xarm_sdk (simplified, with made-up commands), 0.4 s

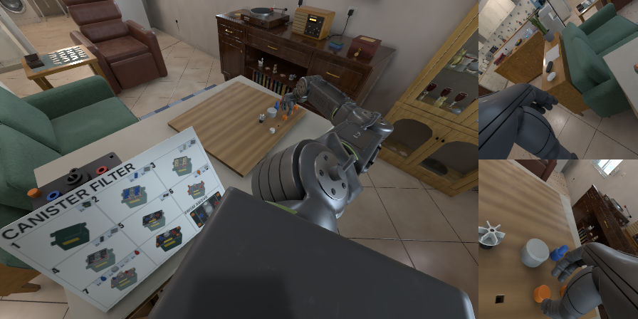R 202 -789 894, 0 0 -100, 65 -76 0, 32, tips 13 17 104, 20 61 105, 5 62 105, -8 33 55, -18 33 50. L 514 242 1244, 0 0 -100, -100 0 0, 81, tips 13 10 103, 18 -89 104, 3 -90 105, -11 -90 102, -24 -88 86. Base. Head -63 52. Camera 86 -69 1405, 28 -55 -78, -89 -45 0
right.set_servo_cartesian([201.7, -789.1, 893.6, -179.8, 0.0, 40.5])
right.set_gripper_position(335)
right.move_thumb(12.5, 17.1, 103.9)
right.move_index(19.6, 61.3, 105.0)
right.move_middle(5.3, 61.7, 104.9)
right.move_ring(-8.0, 33.5, 55.3)
right.move_little(-18.3, 33.0, 49.6)
left.set_servo_cartesian([514.0, 241.8, 1244.0, 179.9, 0.1, -90.0])
left.set_gripper_position(850)
left.move_thumb(12.7, 10.3, 103.3)
left.move_index(17.8, -89.0, 104.3)
left.move_middle(3.3, -89.5, 105.3)
left.move_ring(-10.6, -90.1, 102.1)
left.move_little(-23.7, -87.9, 85.7)
base.move(0.0, 0.0, 0.0)
head.move(-63.1, 51.6)

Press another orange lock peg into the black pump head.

right.set_servo_cartesian([201.7, -788.8, 863.6, -179.9, 0.0, 40.4])
right.move_thumb(12.7, 17.2, 103.9)
right.move_index(19.4, 60.6, 104.9)
right.move_ring(-8.1, 33.0, 54.6)
right.move_little(-18.2, 33.1, 49.5)
head.move(-63.0, 51.6)
